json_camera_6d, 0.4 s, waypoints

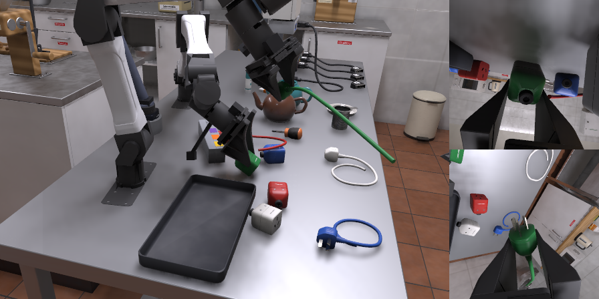R 123 -120 815, 58 78 22, 76 -62 19, 33. L 58 22 960, 78 62 5, 28 -42 86, 42. Camera 488, 3 -89 -45
{"right": {"position": [0.123, -0.120, 0.815], "rotation": [-0.283, -0.058, 0.957, 0.761, -0.621, 0.188], "gripper": 0.033}, "left": {"position": [0.058, 0.022, 0.960], "rotation": [-0.557, 0.660, 0.504, 0.282, -0.421, 0.862], "gripper": 0.042}}

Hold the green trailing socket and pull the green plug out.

{"right": {"position": [0.121, -0.116, 0.834], "rotation": [-0.424, -0.054, 0.904, 0.756, -0.571, 0.320], "gripper": 0.023}, "left": {"position": [0.058, 0.019, 0.964], "rotation": [-0.560, 0.650, 0.514, 0.284, -0.433, 0.856], "gripper": 0.066}}
